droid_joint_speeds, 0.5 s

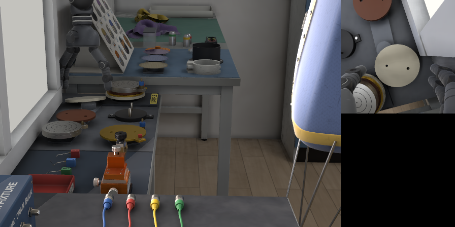R joints 107 42 -114 95 -70 20 156, 803 -256 65, -7 18 -98, 97 -21 -10, 144, tips 0 -84 177, 15 82 178, -15 82 179. Torso joints 531. Camera 200 1361 512, 19 -93 -30, -98 -20 1

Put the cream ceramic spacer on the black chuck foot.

[-0.06, -0.03, -0.04, -0.01, 0.06, -0.03, 0.00, 0.17, 0.000, 0.014, 0.003, 0.000, -0.011, 0.003, 0.000, -0.011, 0.003, 0.000]
